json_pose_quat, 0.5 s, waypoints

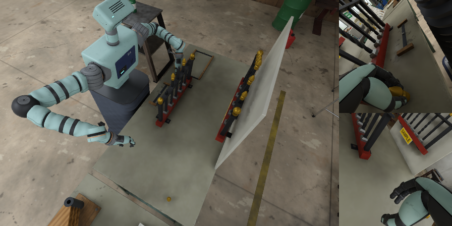R 351 -392 142, 0 1 -100, 82 57 1, 32, tips 13 17 104, 20 62 105, 5 61 105. L 286 326 24, 0 1 -100, -49 87 0, 10, tips 13 -27 104, 20 -50 105, 5 -49 106. Base. Camera 694 -620 1015, -23 49 -84, 88 48 4
{"right": {"position": [0.351, -0.392, 0.142], "rotation": [0.001, -0.464, -0.886, -0.003], "gripper": 0.032, "thumb": [0.013, 0.017, 0.104], "index": [0.020, 0.062, 0.105], "middle": [0.005, 0.061, 0.105]}, "left": {"position": [0.286, 0.326, 0.024], "rotation": [0.003, -0.256, 0.967, 0.002], "gripper": 0.010, "thumb": [0.013, -0.027, 0.104], "index": [0.020, -0.050, 0.105], "middle": [0.005, -0.049, 0.106]}, "base": [0.000, 0.000, 0.000]}

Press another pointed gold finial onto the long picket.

{"left": {"position": [0.286, 0.327, 0.029], "gripper": 0.000, "thumb": [0.014, -0.041, 0.099], "index": [0.019, -0.043, 0.103], "middle": [0.005, -0.040, 0.102]}}
